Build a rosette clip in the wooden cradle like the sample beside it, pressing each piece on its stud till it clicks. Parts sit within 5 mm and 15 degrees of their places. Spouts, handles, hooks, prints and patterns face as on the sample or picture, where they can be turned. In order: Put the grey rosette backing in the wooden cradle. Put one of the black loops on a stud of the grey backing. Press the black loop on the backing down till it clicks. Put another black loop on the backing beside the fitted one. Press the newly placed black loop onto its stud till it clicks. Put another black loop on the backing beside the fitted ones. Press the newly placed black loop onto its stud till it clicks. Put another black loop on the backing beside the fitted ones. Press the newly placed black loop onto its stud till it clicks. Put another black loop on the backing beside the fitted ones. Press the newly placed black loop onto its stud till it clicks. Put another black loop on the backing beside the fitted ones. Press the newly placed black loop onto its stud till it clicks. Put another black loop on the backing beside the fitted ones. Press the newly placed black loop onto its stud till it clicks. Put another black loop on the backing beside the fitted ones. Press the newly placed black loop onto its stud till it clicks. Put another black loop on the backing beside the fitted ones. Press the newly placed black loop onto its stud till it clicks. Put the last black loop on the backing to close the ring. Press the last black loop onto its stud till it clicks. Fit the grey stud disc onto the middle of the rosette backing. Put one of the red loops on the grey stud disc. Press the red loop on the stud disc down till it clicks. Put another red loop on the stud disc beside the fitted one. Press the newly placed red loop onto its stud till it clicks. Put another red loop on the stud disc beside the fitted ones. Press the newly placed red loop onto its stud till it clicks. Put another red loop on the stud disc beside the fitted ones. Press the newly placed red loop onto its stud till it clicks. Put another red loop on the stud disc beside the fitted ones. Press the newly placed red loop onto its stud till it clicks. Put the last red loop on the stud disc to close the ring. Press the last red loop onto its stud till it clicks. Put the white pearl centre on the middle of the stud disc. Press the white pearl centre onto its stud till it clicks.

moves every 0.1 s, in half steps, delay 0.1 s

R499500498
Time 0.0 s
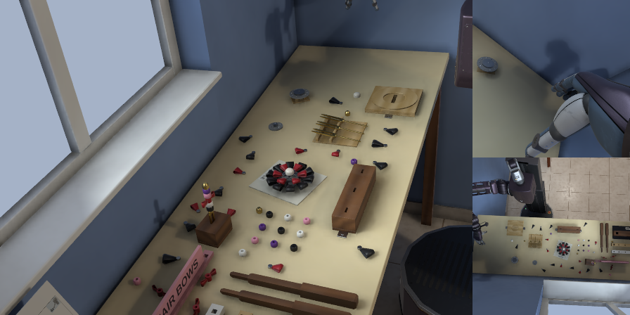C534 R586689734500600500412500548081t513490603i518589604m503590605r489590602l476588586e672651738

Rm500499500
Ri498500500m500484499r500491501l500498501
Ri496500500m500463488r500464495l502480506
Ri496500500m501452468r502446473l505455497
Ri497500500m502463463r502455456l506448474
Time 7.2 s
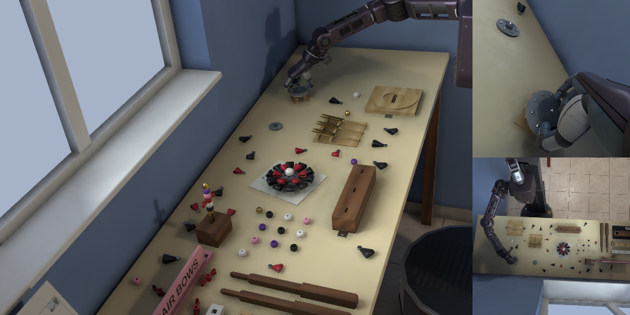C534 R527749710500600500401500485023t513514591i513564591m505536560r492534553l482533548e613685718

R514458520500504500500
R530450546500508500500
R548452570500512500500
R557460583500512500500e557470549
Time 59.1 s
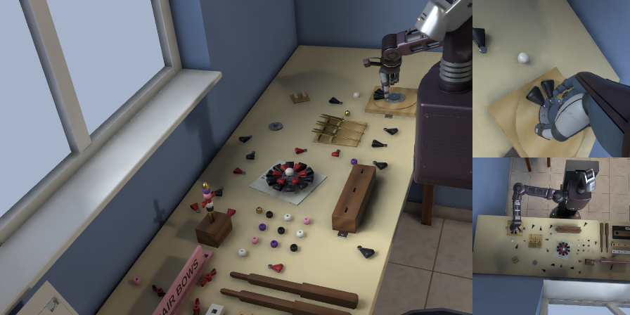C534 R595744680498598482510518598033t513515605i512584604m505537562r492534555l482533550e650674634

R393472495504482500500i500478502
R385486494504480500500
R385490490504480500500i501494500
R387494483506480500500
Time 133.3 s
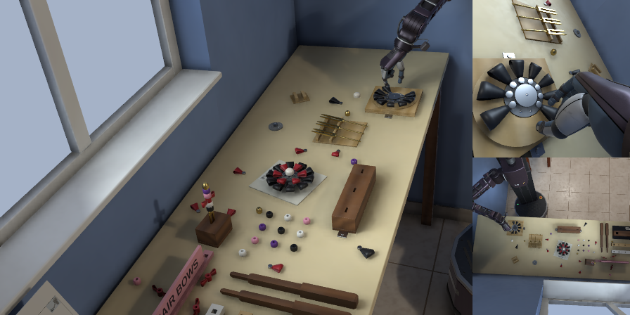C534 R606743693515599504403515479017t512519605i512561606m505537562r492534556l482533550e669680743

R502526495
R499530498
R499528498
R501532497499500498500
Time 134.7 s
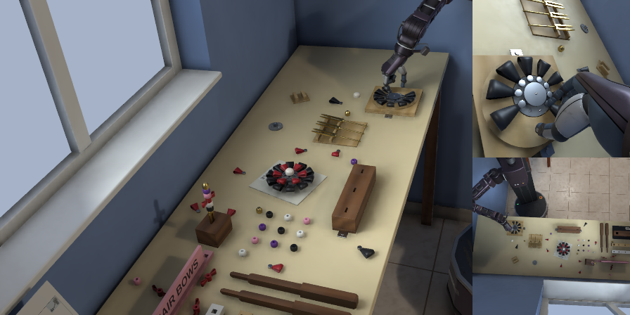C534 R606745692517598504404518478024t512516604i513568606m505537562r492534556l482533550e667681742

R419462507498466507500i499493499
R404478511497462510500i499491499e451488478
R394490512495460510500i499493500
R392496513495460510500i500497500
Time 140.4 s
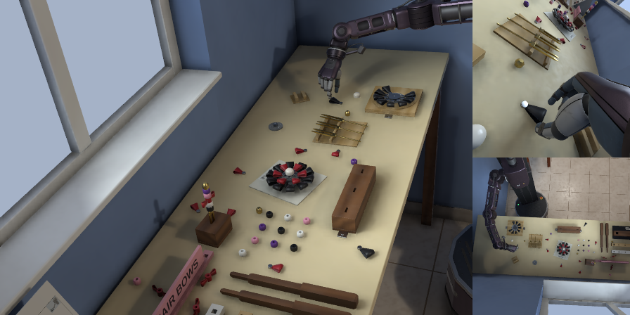C534 R555748697499600499442498418019t512517605i513561606m505537562r492534556l482533550e631693712

R502520495t500505500i500494500
R501510497t500505500i500494500
Rt500505500i500494500
Rt500506500i500494500
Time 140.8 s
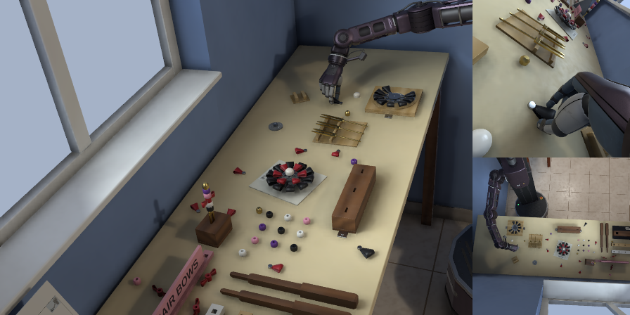C534 R555753696499600498442498419010t513523605i513555606m505537562r492534556l482533550e632696711

Rt500502499i500497499
Rt501504498i501496498m500500499r500500499l500500499
Rm500500498r500500498
Rl500500498
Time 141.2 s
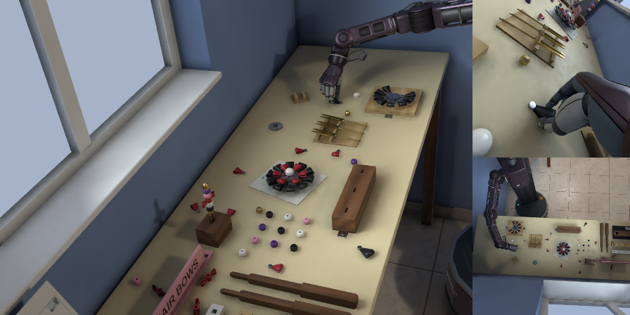C534 R555753696499600498442498419008t512524605i513553606m505537562r492534555l482533550e632696711

Rt500503499m500500498
R501490497
R501472497
R504456499500506500500i500497500r500501499l500501499
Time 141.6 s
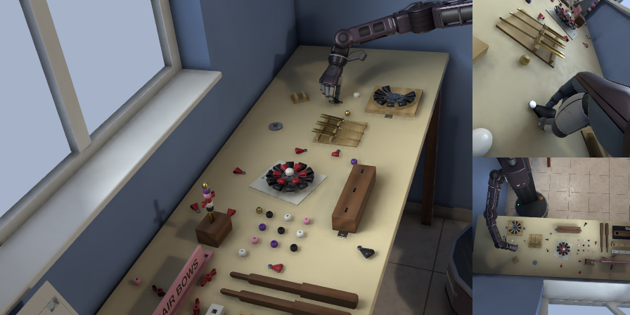C534 R555753696499600498442498419008t513524604i513552605m505537560r492534554l482533548e632696711

R513448500500520500500e530466551
R525450499500532500500
R542454499500540500500
R554464497500540500500
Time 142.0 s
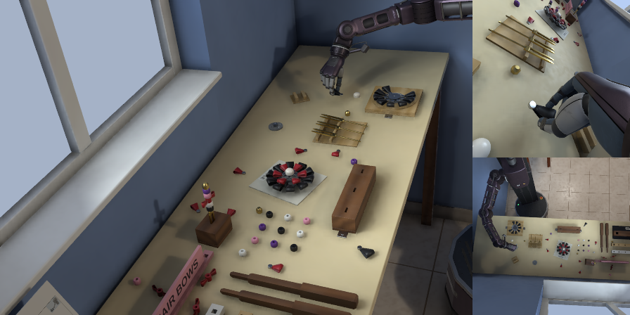C534 R557744696499600499433498426008t513524604i513553606m505537559r492534553l482534547e637690720

R562474496500542500500
R566482494499542498500
R568488494499542498500
R569492495499542498500
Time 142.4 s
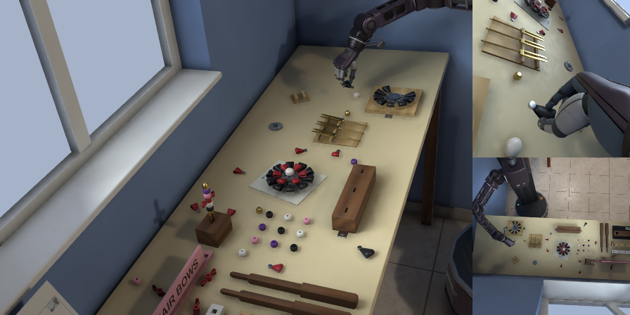C534 R568739696498600500415498447008t513524604i513553606m505537559r492534553l482534547e649683732

R567494496499542498500
R568496498499544498500
R567498496499544498500
R568500498500544500500
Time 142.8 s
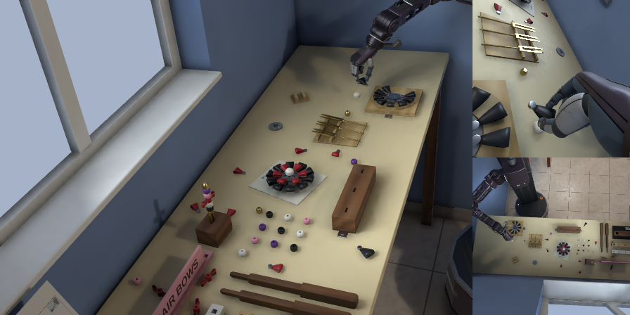C534 R581737696499600500404499473008t513524604i513553606m505537559r492534553l482534547e659681738

R566500499500542500500
R566502499499542498500e530498512
R565506497499542498500e522496509
R565512497499544498500
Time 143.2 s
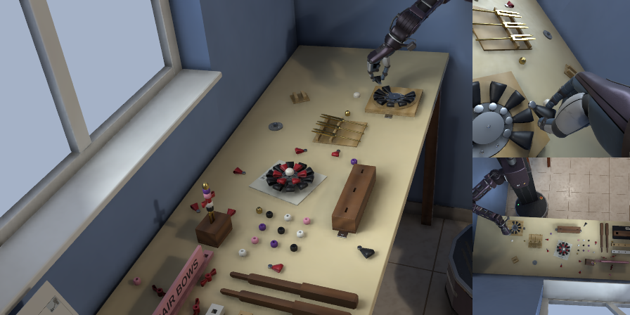C534 R594738696499600500400499501008t513524604i513553606m505537559r492534553l482534547e667681741

R563518498499544498500
R555524499499540498500
R538528499501532497500
R520526497502522499500
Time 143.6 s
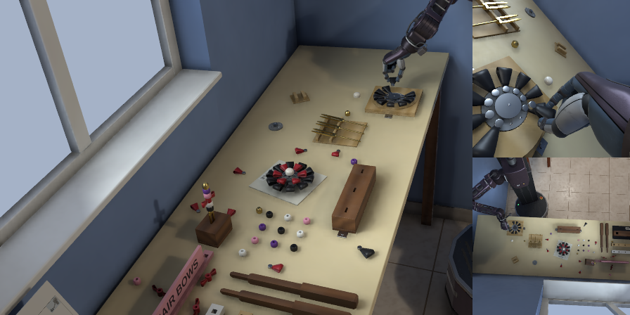C534 R606741696499600500404500529008t513524604i513553606m505537559r492534553l482534547e669682742

R507514497500512500500
R501504497500504500500
hold
hold
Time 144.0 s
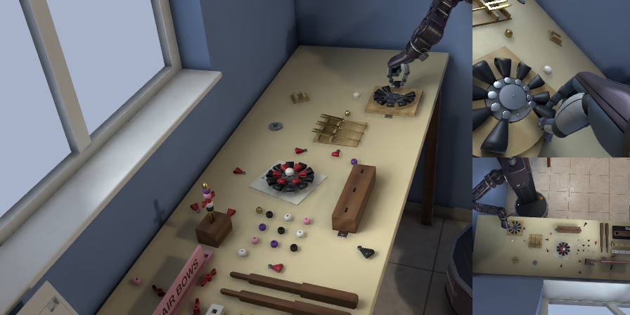C534 R608744696500600500408500539008t513524604i513553606m505537559r492534553l482534547e668684742

hold
hold
R499500498
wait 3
R499508498500496500500
R497516499500492500500
R497518499
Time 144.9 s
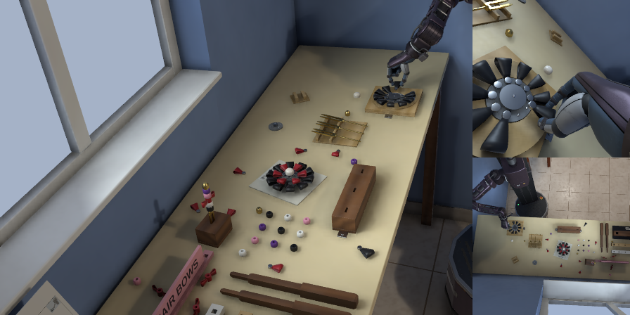C534 R608745696500600500407500538008t513524604i513553606m505537559r492534553l482534547e668684742

R499512498
R501508497
hold
hold
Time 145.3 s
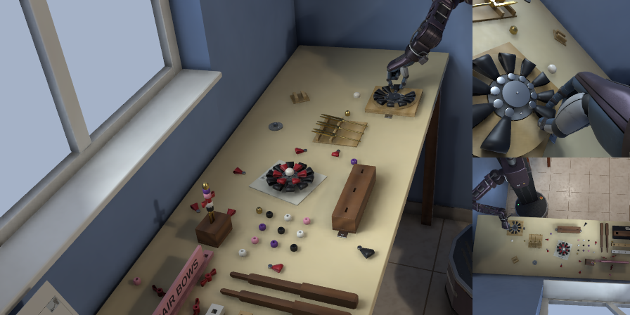C534 R608747696500600500406500535008t513524604i513553606m505537559r492534553l482534547e668685742

R499500498
hold
hold
hold
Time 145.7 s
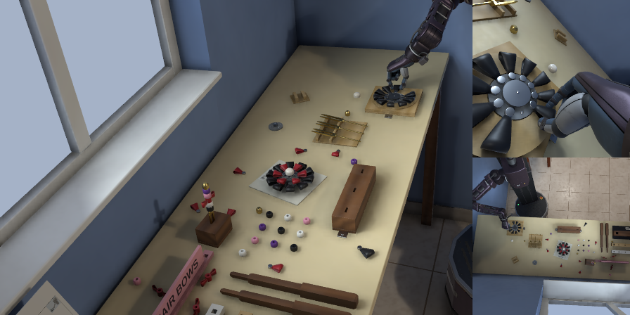C534 R608748696500600500406500535008t513524604i513553606m505537559r492534553l482534547e668685741

Rt500502500i500498499
Rt501500500i500499500
Rt500498500i500502500
Rt500496500i500505500
Rt500493500i500509500m500500501r500500501l500500501
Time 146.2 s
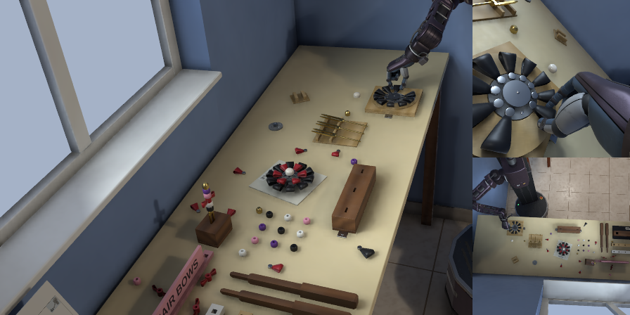C534 R608748696500600500406500535009t513523604i513553606m505537559r492534553l482534547e668685741

Rt500495500i500510500m500500502
Rt500499500i499510500r500500502l500499502
Rt500501500i499510500
R499498503i499511500m500500501l500500501
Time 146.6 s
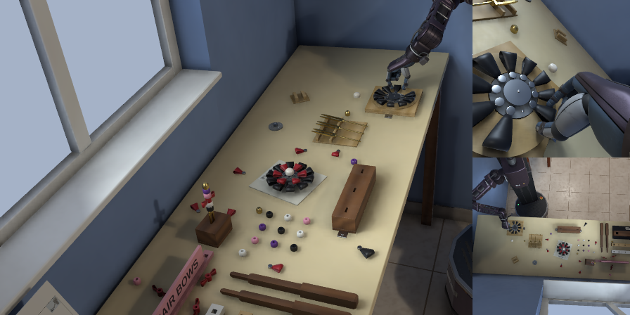C534 R608748696500600500406500535016t513517604i513555605m505537561r492534553l482534548e668685741

R502498510l500500501
R505498519i499511501r500499501
R507498525i498511501
R505490519
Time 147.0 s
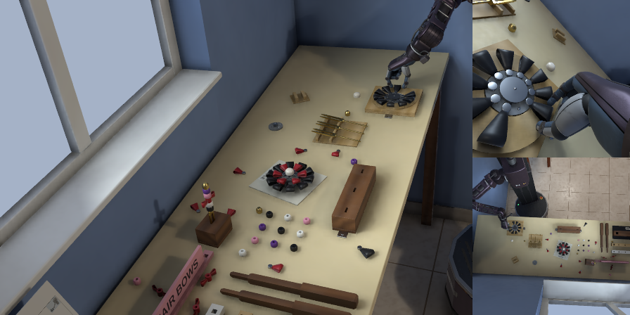C534 R609747698500600500406500535018t513519604i513561604m505537562r492534555l482533550e670685742

R500476504i499504501
R499470479498500494500i501495500
R502476454494500485500i501492500
R502486442493500477500
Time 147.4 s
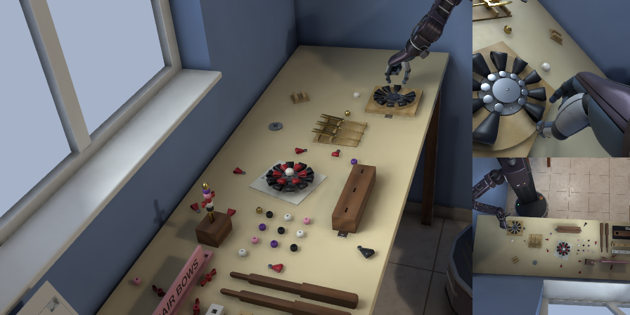C534 R609743698502600499407502535020t513519604i512565605m505537562r492533556l482533550e672684743

R503500445492500473500e446492482
R500510461492500479500e457490482
R501520480495500487500e474492488
R502524493e490500495
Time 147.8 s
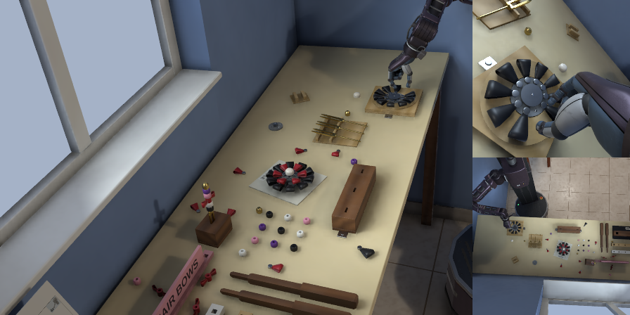C534 R610743689516599494408517535018t513519604i513561605m505537562r492533556l482533550e662682739

R499528498
R500528500
R502532499
R504534499
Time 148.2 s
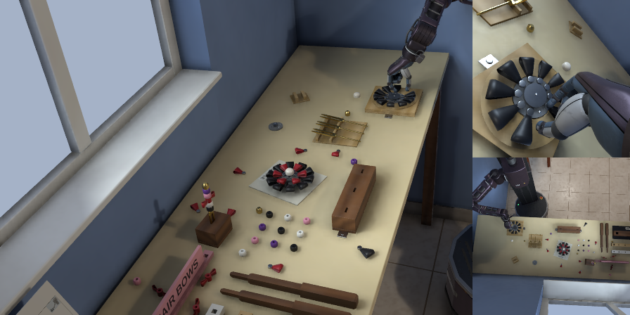C534 R609747689516598494408517535015t513519604i513556604m505537562r492533556l482533550e660683739

Ri500506503
Ri500508504
Ri500510504
Ri500512504
R509524496t500496500i500518503
R511500496i500520503
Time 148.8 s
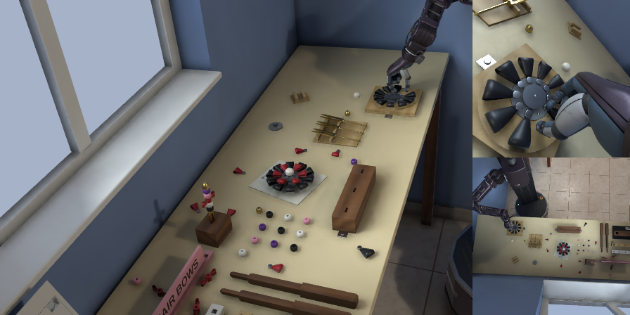C534 R609747689515599494408516535014t513519604i513553603m505537562r492533556l482533550e660683739

R509472490500498494500t500496500i500522503e501480504
R498458467501494502500i500520502e478466491
R488452438503490507500i499504500
R483462410504486511500i499492499
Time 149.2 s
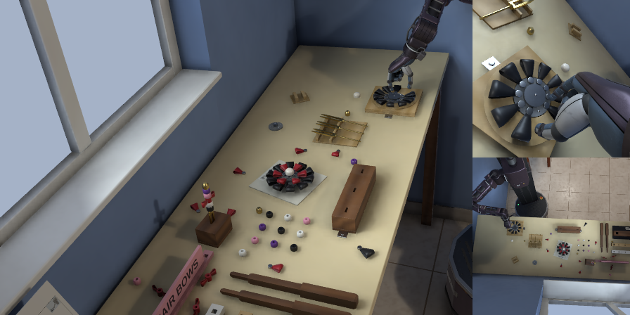C534 R610743687516598494407517534028t513515604i513574607m505537562r492533556l482533550e659680738

R480472394505484513500i499489499
R477482389504482516500i500492499e396418411
R476482391504482518500e399396395
R481484411503486514500e425414404
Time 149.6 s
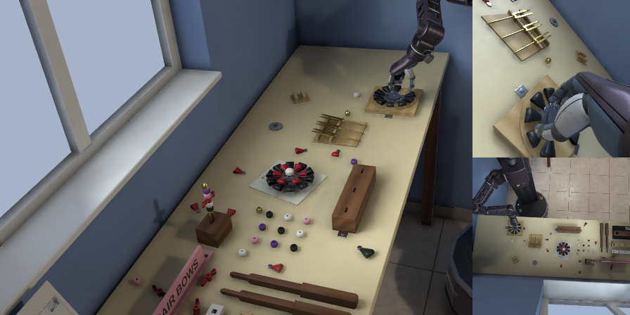C534 R606737668508600498403508524024t513514604i512566606m505537562r492533556l482533550e642673727

R488488430502490510500e451456427
R494494462e476478458
R498496484
hold
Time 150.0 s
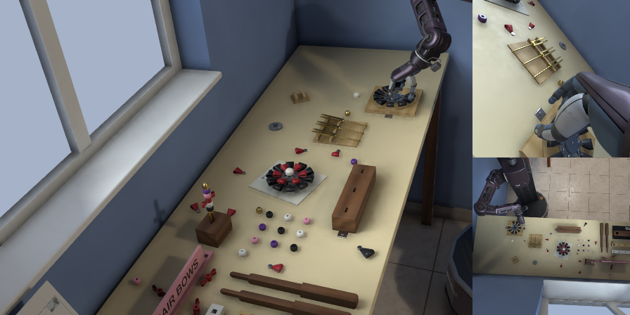C534 R602735655500600500402500517024t513514604i512565605m505537562r492533556l482533550e631661711

hold
hold
B503501502
B510505508
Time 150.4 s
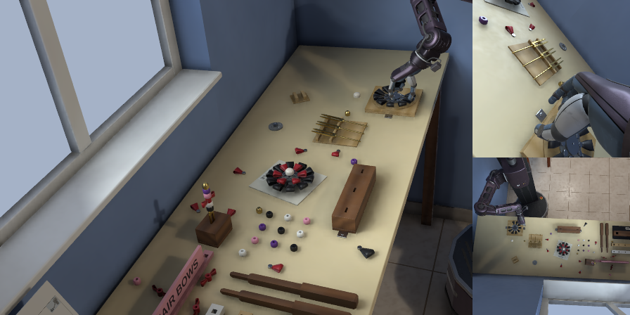C534 R602735654500600500402500517024t513514604i512565605m505537562r492533556l482533550e631660711

B521511516
B532518525
B543523533
B550527540
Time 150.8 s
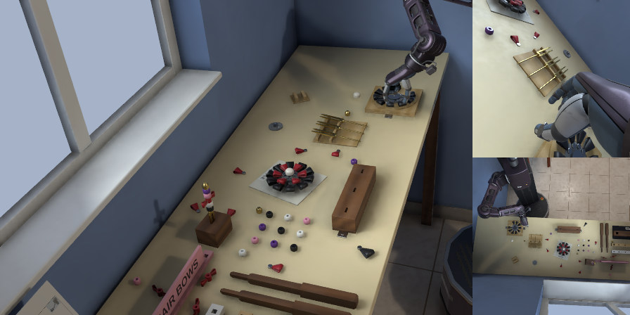C534 R595734647500600500401500513024t513514604i512565605m505537562r492533556l482533550e620660704

B556531545
B558533546
B560533547
B559532547
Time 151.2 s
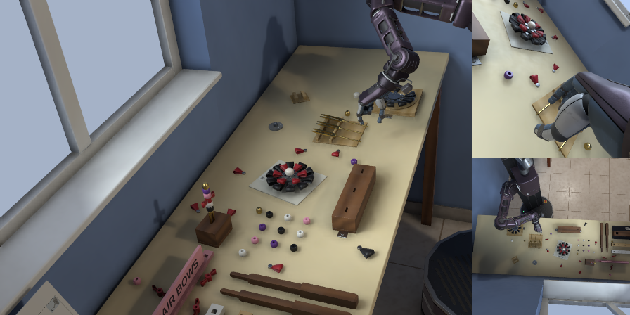C534 R570735621500600500400500501024t513514604i512565605m505537562r492533556l482533550e589661681

B555531544
B548527539
B540522532
B531517525
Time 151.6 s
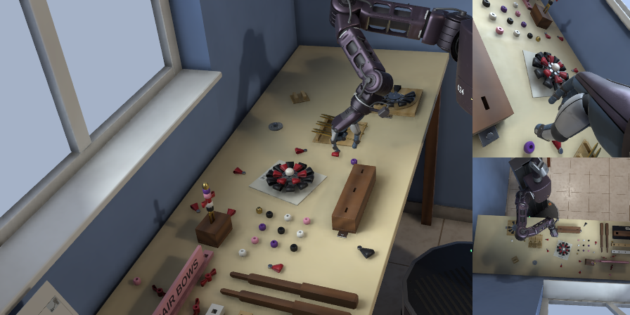C534 R548735591501600500401501489024t513514604i512565605m505537562r492533556l482533550e560660654

B521511516
B510505508
hold
hold
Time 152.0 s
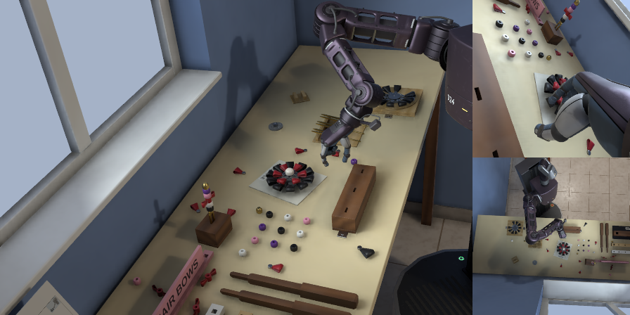C534 R541735578501600500401501483024t513514604i512565605m505537562r492533556l482533550e549660642

hold
hold
hold
hold
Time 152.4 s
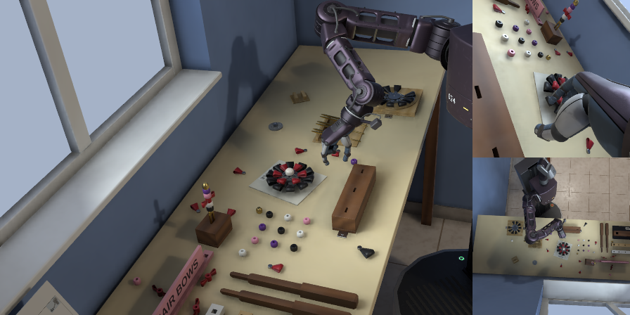C534 R541735579500600500401500484024t513514604i512565605m505537562r492533556l482533550e549661642

hold
R507500472500496500500e497482463
R508500441500492500500e492476434
R512500408500486500500e491482407
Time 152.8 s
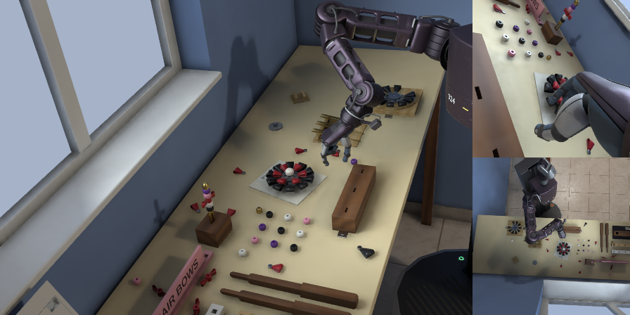C534 R541735578501600500401501483024t513514604i512565605m505537562r492533556l482533550e549660640

R513500393500484500500e492498405
R515500386500482500500e496506399
R516500383500482500500e501510401
R518502382498482501500e508514401
